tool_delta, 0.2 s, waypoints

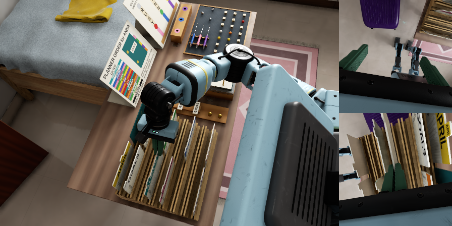R -106 828 278, -10 92 -39, -96 1 28, 2. L -34 648 -67, 0 100 0, 28 0 96, 110. Base. Camera 1036, -8 89 44, 100 9 0

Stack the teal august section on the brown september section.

R505500490500500500498 L500500500 B500500500
